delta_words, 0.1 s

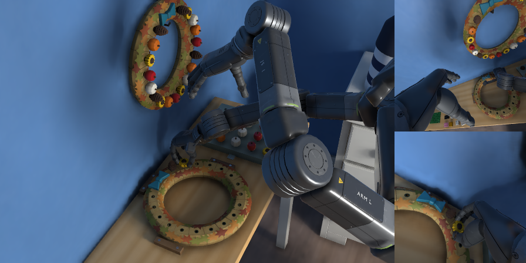R -97 1075 1074, -6 100 -2, -83 -4 55, 26, tips 15 26 124, 24 65 126, 6 68 125, -10 43 56, -22 42 51. L 20 657 885, 0 100 0, 97 0 -23, 96, tips 15 12 123, 21 -106 124, 4 -106 125, -13 -107 122, -28 -104 102. Base. Camera 1139, -3 66 75, 100 5 0

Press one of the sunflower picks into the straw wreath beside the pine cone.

R right 1 down 2 open 1t500499500i500501500m500501500r500500500l500500500 L right 0 B500500500
